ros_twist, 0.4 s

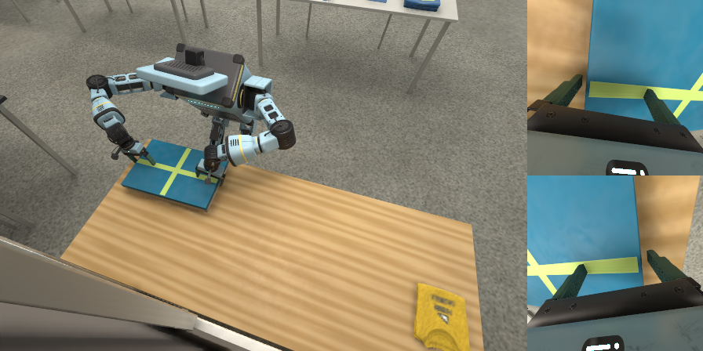R 504 -216 62, 3 25 -97, 5 -97 -25, 107. L 490 147 61, 4 -25 -97, 3 -97 25, 110. Base. Camera 1030 636 1136, -50 -19 -84, -33 94 -2

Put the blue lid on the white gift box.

right_twist: {linear: {x: -0.009, y: -0.034, z: 0.103}, angular: {x: -0.01, y: -0.03, z: 0.00}}
right_gripper: {position: 0.107}
left_twist: {linear: {x: -0.008, y: 0.038, z: 0.103}, angular: {x: 0.02, y: -0.04, z: -0.01}}
left_gripper: {position: 0.110}
cmd_vel: {linear: {x: 0.000, y: 0.000}, angular: {z: 0.000}}
